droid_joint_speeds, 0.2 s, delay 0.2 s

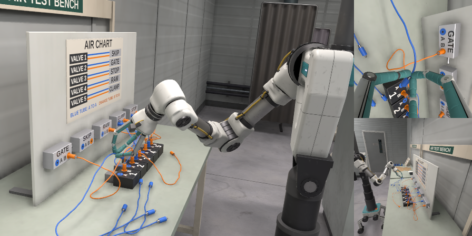R joints 35 15 -56 115 0 -108 95, 601 -54 183, 62 -15 -77, 56 -60 57, 1, tips 0 -11 199, 1 1 200, -7 4 198. Torso joints 486. Base. Camera 183 948 607, 21 -94 -26, -97 -23 7

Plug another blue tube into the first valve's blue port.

[-0.33, 0.19, 0.19, 0.14, -0.31, 0.47, 0.48, 1.00, 0.000, 0.000, 0.000, 0.000, 0.000, 0.000, 0.000, 0.000, 0.000, 0.001, 0.000, 0.000, 0.00]
